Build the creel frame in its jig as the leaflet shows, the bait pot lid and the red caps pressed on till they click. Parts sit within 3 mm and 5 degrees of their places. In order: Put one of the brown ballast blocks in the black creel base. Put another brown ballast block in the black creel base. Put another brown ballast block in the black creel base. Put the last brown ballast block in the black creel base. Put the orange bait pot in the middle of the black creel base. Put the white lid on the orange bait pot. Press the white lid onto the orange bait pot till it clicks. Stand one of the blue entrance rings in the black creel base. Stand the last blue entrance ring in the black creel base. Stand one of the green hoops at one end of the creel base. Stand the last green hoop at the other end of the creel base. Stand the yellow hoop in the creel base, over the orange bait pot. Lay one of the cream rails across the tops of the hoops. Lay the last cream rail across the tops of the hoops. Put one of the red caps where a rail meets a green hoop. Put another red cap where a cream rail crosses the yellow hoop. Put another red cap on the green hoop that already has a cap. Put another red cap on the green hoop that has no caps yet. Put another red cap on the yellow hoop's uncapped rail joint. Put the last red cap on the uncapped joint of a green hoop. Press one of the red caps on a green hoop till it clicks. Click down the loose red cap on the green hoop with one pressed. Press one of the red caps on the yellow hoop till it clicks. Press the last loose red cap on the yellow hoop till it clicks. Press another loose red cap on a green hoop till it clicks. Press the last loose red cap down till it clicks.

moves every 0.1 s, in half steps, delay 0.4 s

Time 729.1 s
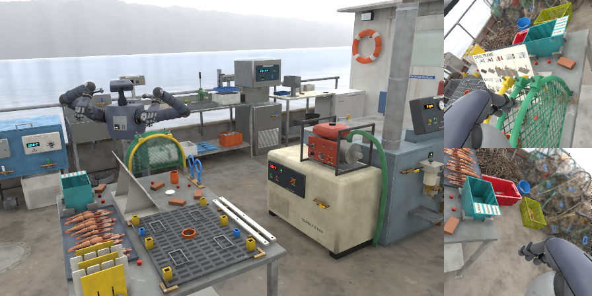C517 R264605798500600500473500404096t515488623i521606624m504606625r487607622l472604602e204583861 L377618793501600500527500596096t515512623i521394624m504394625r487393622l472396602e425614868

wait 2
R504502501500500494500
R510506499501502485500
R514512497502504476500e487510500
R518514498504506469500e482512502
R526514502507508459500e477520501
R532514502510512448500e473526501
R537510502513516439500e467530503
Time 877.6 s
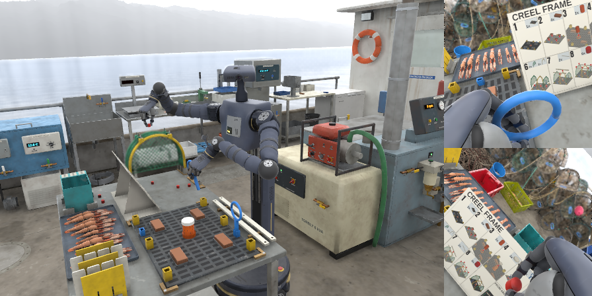C517 R390602714500600501428501431005t515533624i515561625m507545564r490541558l478541552e416596800 L457660654478592533582499558006t515464624i523444626m506443625r490458557l478458551e551636604

R496500501 B501500444
L505494509498502501500 B500500437
R510494511 L507494508 B499500431
B499500426
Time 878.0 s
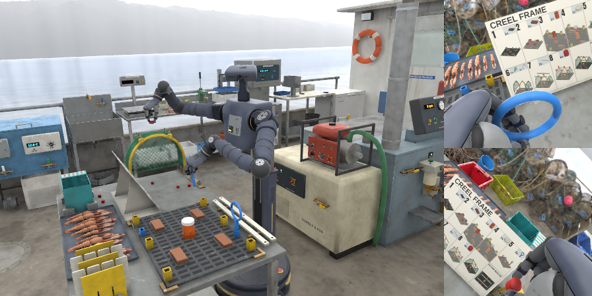C517 R391602731500600501421500439005t515533624i515561625m507545564r490541558l478541552e422596811 L450660664481592535587499549006t515464624i523444626m506442625r490457556l478458551e539636604

B500500423
R497502497 B501500420
B500500419
B500500419
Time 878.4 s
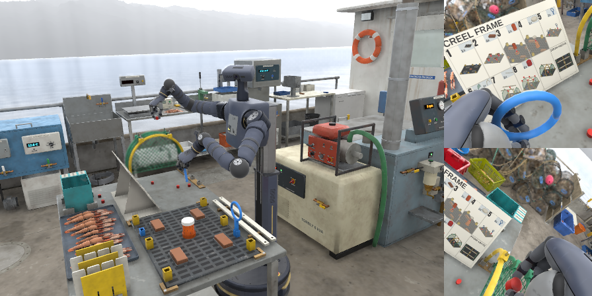C517 R394601761500600500410500456005t515533624i515561625m507545564r490541558l478541552e439596831 L440659684489592537596500530006t515464624i523444626m506442625r490457556l478458551e515636606

B500500421
B500500424
B500500428
B500500433
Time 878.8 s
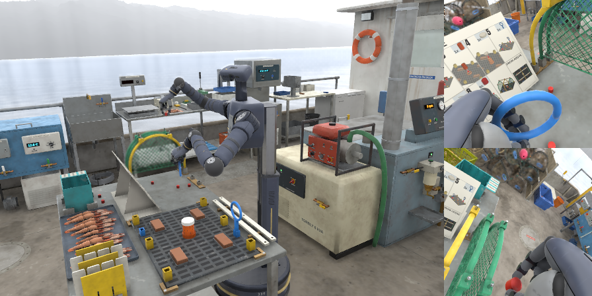C517 R405602795500600500402500479005t515533624i515561625m507545564r490541558l478541552e466596852 L430660709498592539600499506006t515464624i523444626m506442625r490457556l478458551e486636616

B500500439
B500500446
B500500454
B500500462
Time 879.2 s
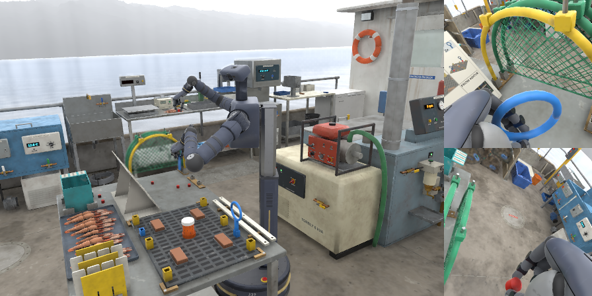C517 R423602824500600500400500501005t515533624i515561625m507545564r490541558l478541552e496596866 L428660734507592538599500483006t515464624i523444626m506442625r490457556l478458551e460636631

R497500497 L499500496 B500500471
R497500497 B500500481
B500500491
R499498496 L499500498
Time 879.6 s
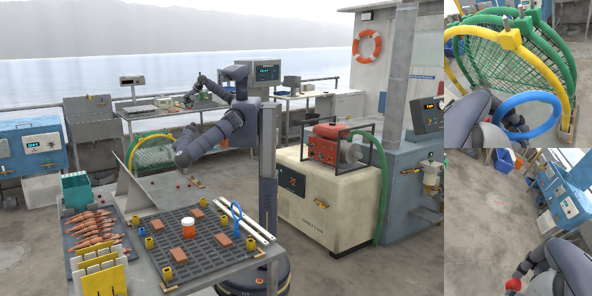C517 R439602841500600500401500517005t515533624i515561625m507545564r490541558l478541552e519596871 L430660752513592536595500468006t515464624i523444626m506442625r490457556l478458551e445636646

hold
R499500498 L499500498
L499500498500498500500
hold
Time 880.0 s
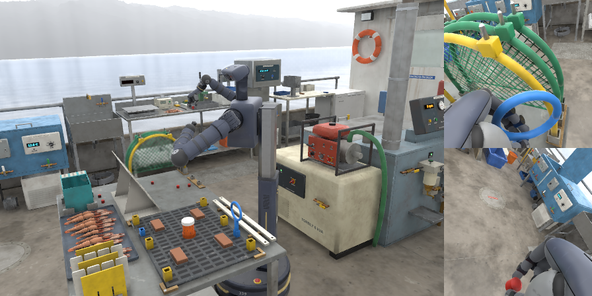C517 R444602846500600500402500522005t515533624i515561625m507545564r490541558l478541552e528596872 L431660757515592536593500463006t515464624i523444626m506442625r490457556l478458551e440636652

hold
hold
L490490476502496499500
L479478452504494499500
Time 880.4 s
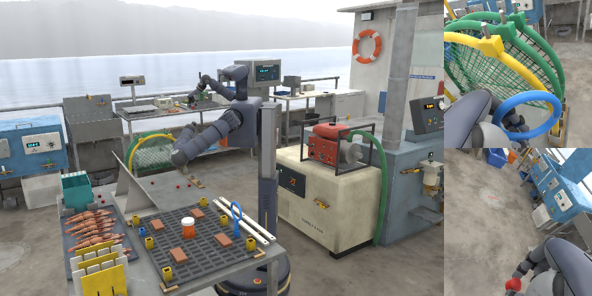C517 R444602845500600500402500522005t515533624i515561625m507545564r490541558l478541552e528596872 L431660756514592536593500464006t515464624i523444626m506442625r490457556l478458551e440636652

L471468427504492499500
L466462412506488498500
L464458407506488498500
L461458405506488498500
L461458405506486498500e559426412
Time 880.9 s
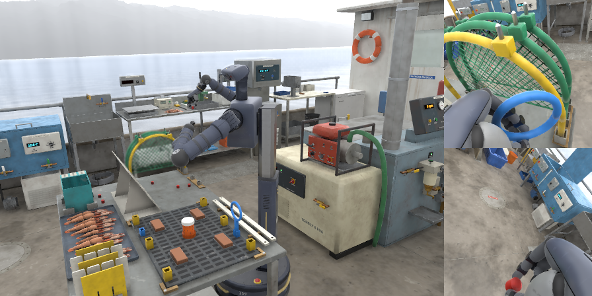C517 R444602846500600500402500522005t515533624i515561625m507545564r490541558l478541552e528596872 L429658752514592537594500466006t515464624i523444626m506442625r490457556l478458551e441634646

L461458405506486498500
L461458405506486500500
L465462404506486500500
L470466400508484499500
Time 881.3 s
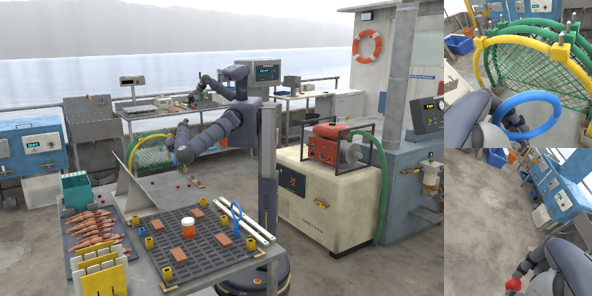C517 R444602845500600500402500522005t515533624i515561625m507545564r490541558l478541552e528596872 L421649732511590542597500475006t515464624i523444626m506442625r490457556l478458551e451623627

L473468397510480499500
L482474392510476499500
L490480389511474501500
L498488389513470502500e600416491
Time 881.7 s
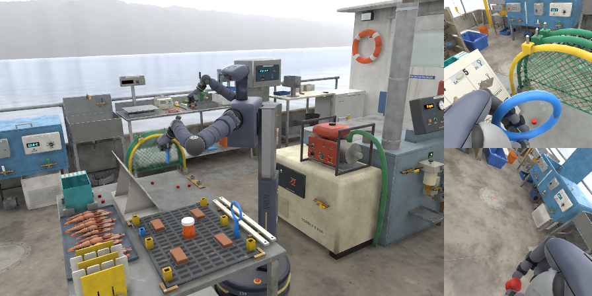C517 R444602845500600500402500522005t515533624i515561625m507545564r490541558l478541552e528596872 L412640712507588547599500485006t515464624i523444626m506442625r490457556l478458551e466606611

L502494389515468501500e599430498
L509496389516466503500
L510500389514466504500
L513502390514466504500
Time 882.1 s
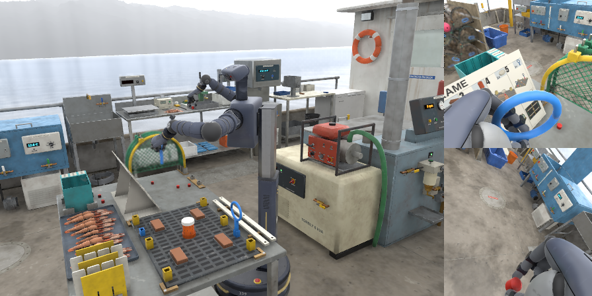C517 R444602845500600500402500522005t515533624i515561625m507545564r490541558l478541552e528596872 L408634689499584555600500502006t515464624i523444626m506442625r490457556l478458551e487587603

L511502390515466506500
L509506389513470506500e554492509
L505514391510474505500e546524499
L500522390508480504500e545564489
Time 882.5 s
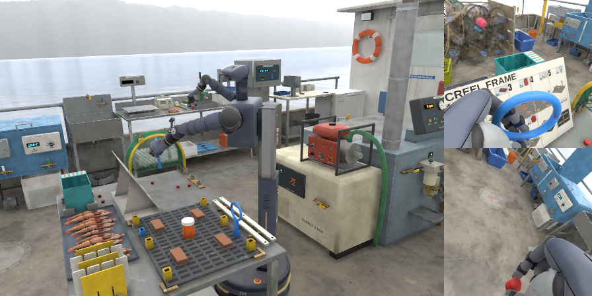C517 R444602845500600500402500522005t515533624i515561625m507545564r490541558l478541552e527596872 L409633665483577562596500527006t515464624i523444626m506442625r490457556l478458551e508573604

L495530392505486502500e537592485
L490538398503492501500
L488544403
L483548407
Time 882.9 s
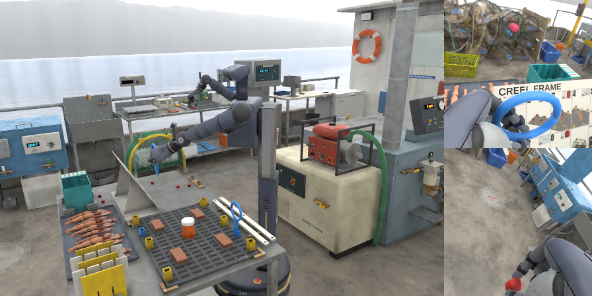C517 R444602845500600500402500522005t515533624i515561625m507545564r490541558l478541552e528596872 L410634641465569563588500548006t515464624i523444626m506442625r490457556l478458551e520572606

L479552408497504499500
L477556408496508499500
L479556408496506499500
L478556406496506499500
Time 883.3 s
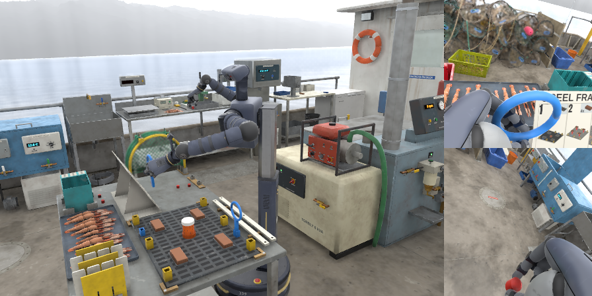C517 R444602845500600500402500522005t515533624i515561625m507545564r490541558l478541552e527596872 L408641621460567563584500554006t515464624i523444626m506442625r490457556l478458551e526593603

L480556410495506498500
L483564426
L489572444497502499500
L496564470e460538512
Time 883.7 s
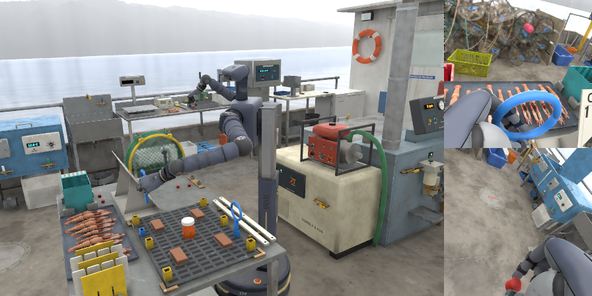C517 R444602845500600500402500522005t515533624i515561625m507545564r490541558l478541552e527596872 L403655598463568563586500551006t515464624i523444626m506442625r490457556l478458551e518609602

L499546490e480538511
L502526499
L500508500
hold
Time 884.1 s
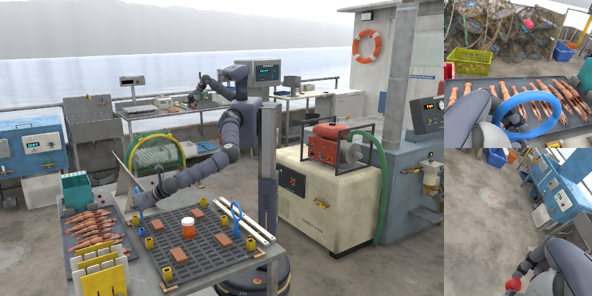C517 R444602845500600500402500522005t515533624i515561625m507545564r490541558l478541552e528596872 L400669582466569564588499547006t515464624i523444626m506442625r490457556l478458551e503617603

hold
L503500501499496503500
L503502503498490505500
L505504502499490504500e528518507
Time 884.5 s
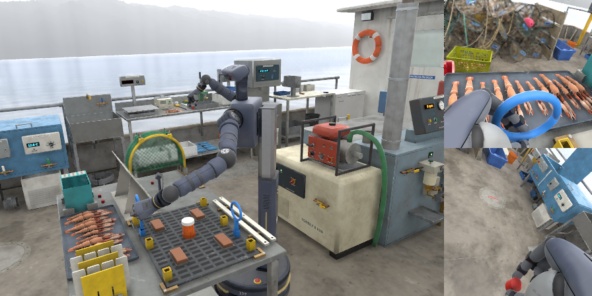C517 R444602845500600500402500522005t515533624i515561625m507545564r490541558l478541552e527596872 L400675581466569564588500547006t515464624i523444626m506442625r490457556l478458551e500622605

L503504503499490504500
L501512502t503478492i498514494
L501518502
L500514500
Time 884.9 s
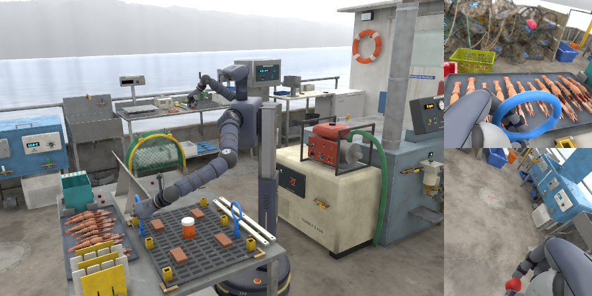C517 R444602845500600500402500522005t515533624i515561625m507545564r490541558l478541552e527596872 L400676581463570562586502550006t515464624i523444626m506442625r490457556l478458551e503623605

hold
hold
hold
hold
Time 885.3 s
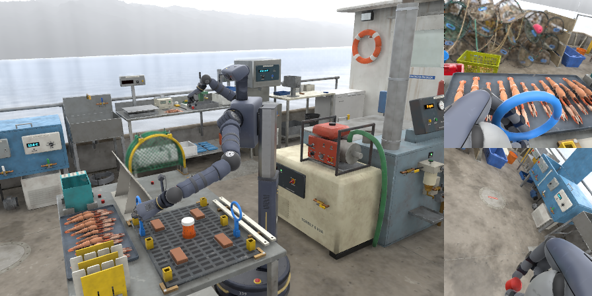C517 R444602845500600500402500522005t515533624i515561625m507545564r490541558l478541552e528596872 L400678581459569560584503554006t515465624i524444626m506442625r490457556l478458551e505627606

L498510501e498512505
L498522501e492522509
L500526500501498497500e492522509
L500522500e492518507
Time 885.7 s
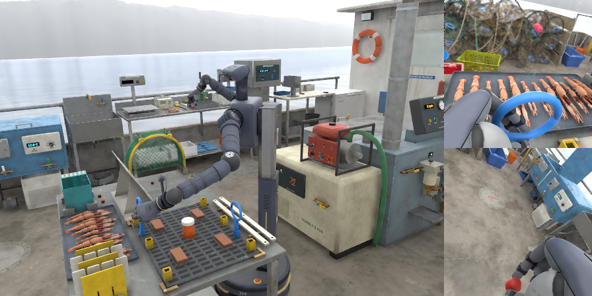C517 R444602845500600500402500522005t515533624i515561625m507545564r490541558l478541552e528596872 L400679581459569560584503554006t515465624i524444626m506442625r490457556l478458551e505627606

L500514500e496512506
Lt504477491i497513495e499504503
hold
hold
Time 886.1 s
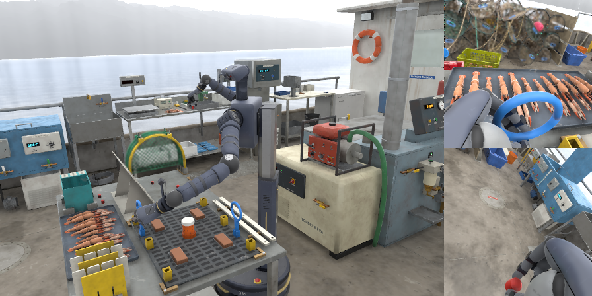C517 R444602845500600500402500522005t515533624i515561625m507545564r490541558l478541552e527596872 L400683581459569560584502555006t515465624i524444626m506442625r490457556l478458551e504630607

Lt503483494i498510496m499507497
Lt501494498i499504499m500502499
Lt500501500i500499500m500499500
Lt500502500i500498500m500498500
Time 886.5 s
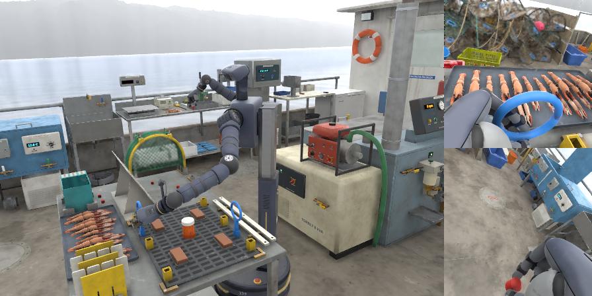C517 R444602845500600500402500522005t515533624i515561625m507545564r490541558l478541552e528596872 L400684581459569560584502555006t515464624i524444626m506442625r490457556l478458551e503632608

Lt500503500i500497500m500497500
Lt500504500i500496500m500496500
Lt500511500i499487499m500489500r500500503l500501501
Lt500509500m500491500r500501504l501502505
Lt500506500i499492499r500502507l500501504
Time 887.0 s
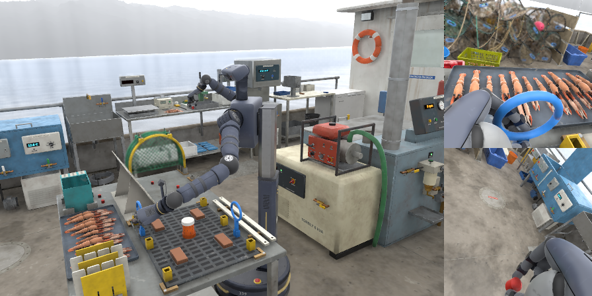C517 R444602845500600500402500522005t515533624i515561625m507545564r490541558l478541552e528596872 L400684581459569560584502555010t515466625i525442626m506441625r490457556l478458551e503632608

Li500498500l500501503
Lr500500503l500500502
Lr500500502
L501496497r500500502l501500502
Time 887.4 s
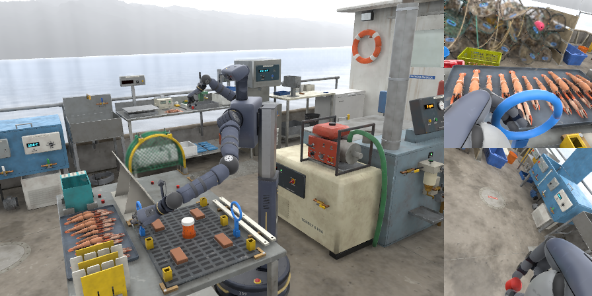C517 R444602845500600500402500522005t515533624i515561625m507545564r490541558l478541552e528596872 L400684581459569560584502555029t515475625i524432625m506431625r490458558l478460553e503632608

L509482484
L519466470r500500502l500500502
L529452461r500501501
L532446457l500500501
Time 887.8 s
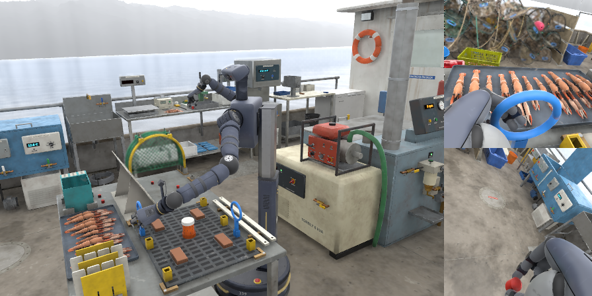C517 R444602845500600500402500522005t515533624i515561625m507545564r490541558l478541552e528596872 L400684581459569560584502555033t515477625i524429625m506430625r490459564l478460557e503632608

L531436460
L526428472500502500500
L510420509497506499500
L493416547497508497500
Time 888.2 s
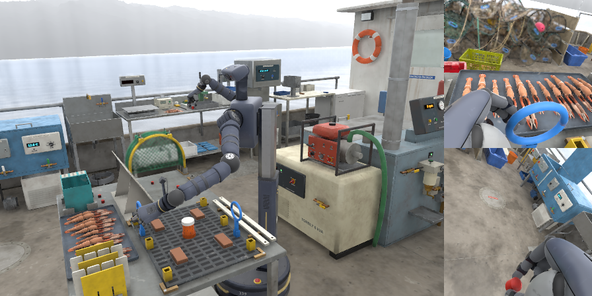C517 R444602845500600500402500522005t515533624i515561625m507545564r490541558l478541552e528596872 L403678576459569560584502555033t515477625i524430625m506430625r490459566l478460559e505628607

L485418568497510497500
L482422576497510499500
L482432582496512499500
L484444588495516498500
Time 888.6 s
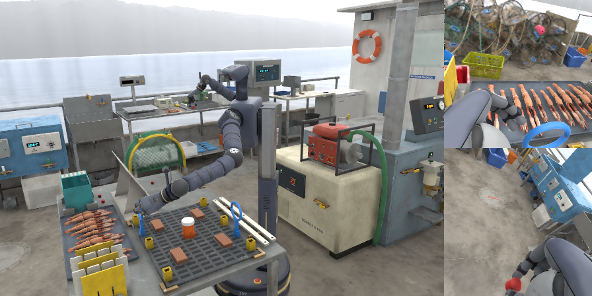C517 R444602845500600500402500522005t515533624i515561625m507545564r490541558l478541552e528596872 L408662571460570560585502553033t515477625i524430625m506430625r490460566l478461559e509621604

L488458595492522496500
L490470601490526495500
L492484606488528496500
L493494608489530498500
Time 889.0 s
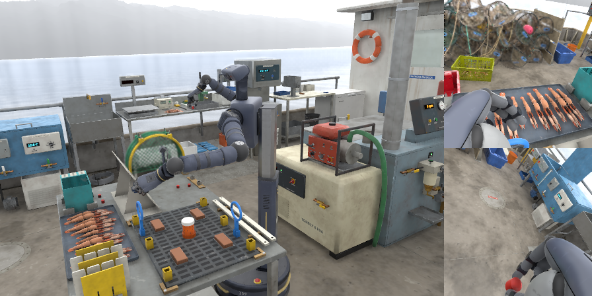C517 R444602845500600500402500522005t515533624i515561625m507545564r490541558l478541552e528596872 L405646587466573560588502547033t515477625i524430625m506430625r490460566l478461559e515613603

L495500608489530498500e478494497
L495502608487530498500e472494497
L493506608487530498500
L491510609487530498500
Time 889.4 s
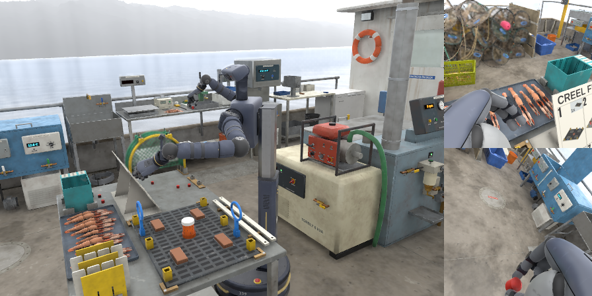C517 R444602845500600500402500522005t515533624i515561625m507545564r490541558l478541552e528596872 L403639609480578559595502530033t515477625i524430625m506430625r490460566l478461559e515608602

L488516606487530500500
L484524603488528502500
L479534600488526502500
L475542595490524501500
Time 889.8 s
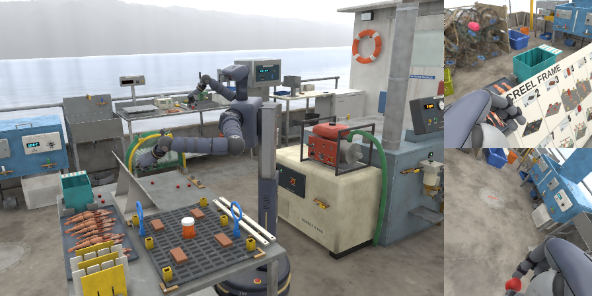C517 R444602845500600500402500522005t515533624i515561625m507545564r490541558l478541552e527596872 L402640633494584554600503507033t515477625i524430625m506430625r490460566l478461559e509606601

L472546586490520501500
L473546575492516503500
L479538556494512502500
L485526537496508501500
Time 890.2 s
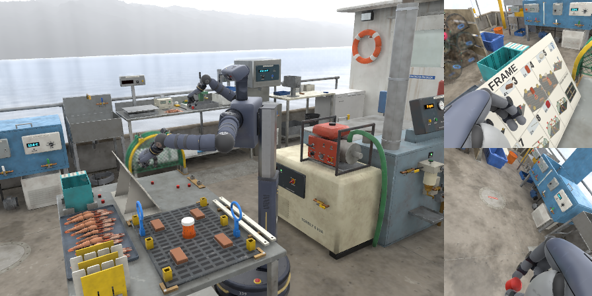C517 R444602845500600500402500522005t515533624i515561625m507545564r490541558l478541552e527596872 L399645655504589545599503486033t515477625i524430625m506430625r490460566l478461559e496601601

L493514517
L499504504
L502500499501500502500
hold
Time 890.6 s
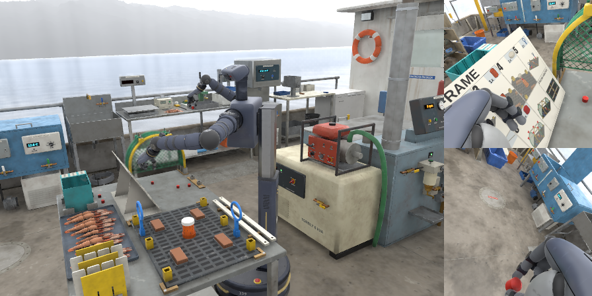C517 R444602845500600500402500522005t515533624i515561625m507545564r490541558l478541552e527596872 L394655671509592539596502472033t515477625i524430625m506430625r490460566l478461559e481599604

hold
L500498500
R500494500e500492500 L500492500e500494500
R500480500e500480500 L500480500e500482500
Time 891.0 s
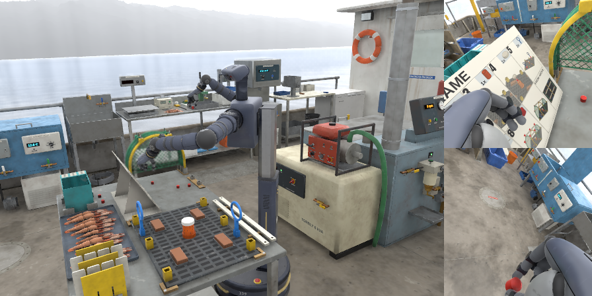C517 R444602845500600500402500522005t515533624i515561625m507545564r490541558l478541552e527596872 L393657673509592538596503471033t515477625i524430625m506430625r490460566l478461559e478599605

R500466500e500468500 L500468500e500468500
R502456499e497460499 L500456500e500462500
R502452499e496458499 L500450500e502460499
R500456500e496460499 L500456500e502460499
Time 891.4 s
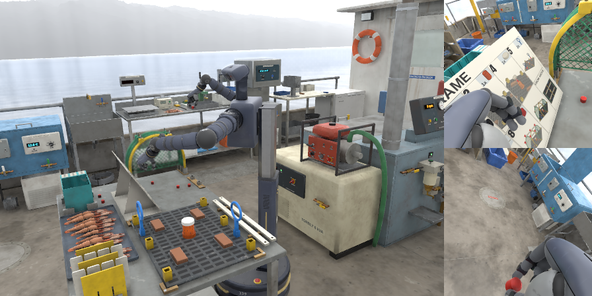C517 R444601845500600500402500522005t515533624i515561625m507545564r490541558l478541552e527596872 L393656673509592538596503471033t515477625i524430625m506430625r490460566l478461559e478598605

R500460500e498460501 L500460500e500460500
R500462500e500460500 L500462500e500460500
R500460500e500460500 L500460500e500460500
R500458500e500460500 L502460499e500460500
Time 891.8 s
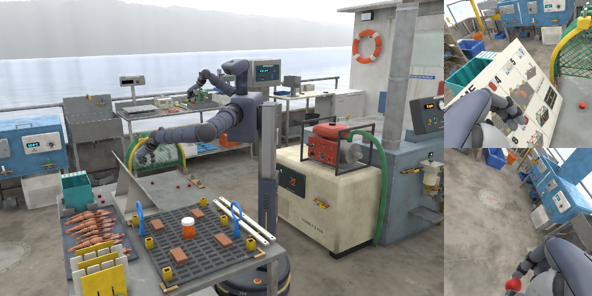C517 R444591845500600500402500522005t515533624i515561625m507545564r490541558l478541552e527588872 L393646673509592538596503471033t515477625i524430625m506430625r490460566l478461559e479591605

R500458500e500460500 L500460500e500460500
R500460500e500460500 L500460500e500460500
R500462500e502462499 L500462500e500460500
R500462500e502460499 L500462500e500460500
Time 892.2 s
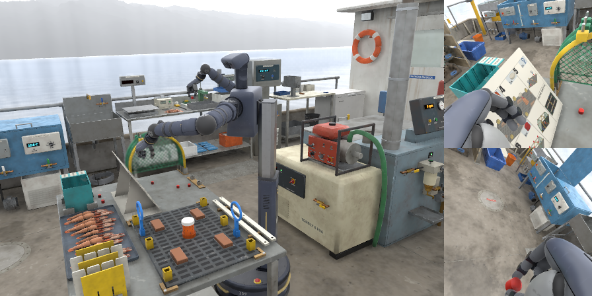C517 R444583845500600500402500522005t515533624i515561625m507545564r490541558l478541552e527579872 L393638673509592538596503471033t515477625i524430625m506430625r490460566l478461559e479582605

R500460500e500460500 L500460500e500460500
R502460499e500460500 L500460500e500460500
R502466499e503462501 L500464500e500460500
R500474500e507466502 L500474500e498462501
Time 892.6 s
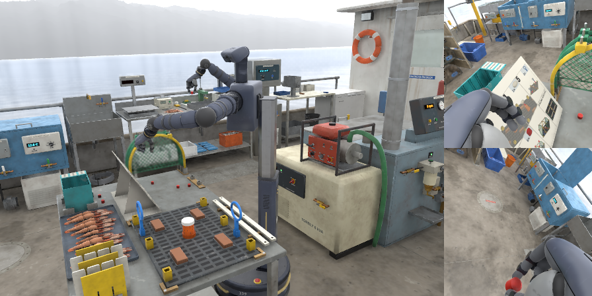C517 R444573845500600500402500522005t515533624i515561625m507545564r490541558l478541552e527570872 L393629673509592538596503471033t515477625i524430625m506430625r490460566l478461559e479573605

Re504480501 L500486500e498476501
hold
L500500500
hold
